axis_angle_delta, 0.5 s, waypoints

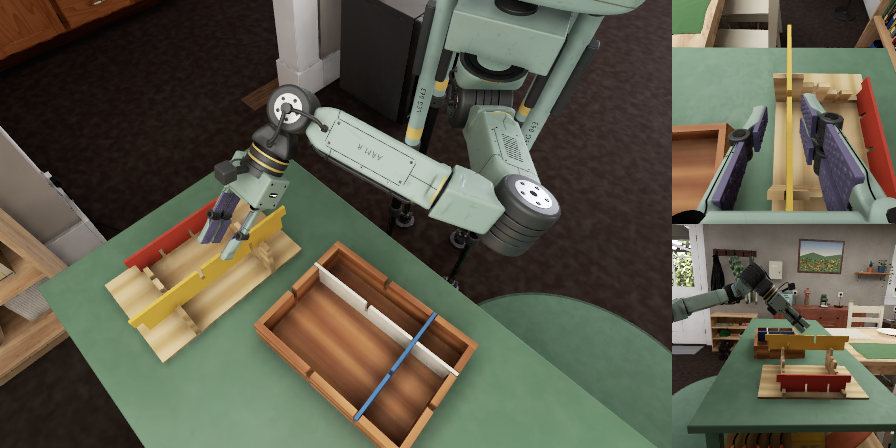R 748 -301 1036, 69 -25 -68, -34 -94 0, 33. Camera 986 11 1620, -50 -22 -84, -42 91 1

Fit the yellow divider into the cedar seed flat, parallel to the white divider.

position: 0.2 -0.8 -0.7; rotation: -0.52 -0.65 -0.56 0.4
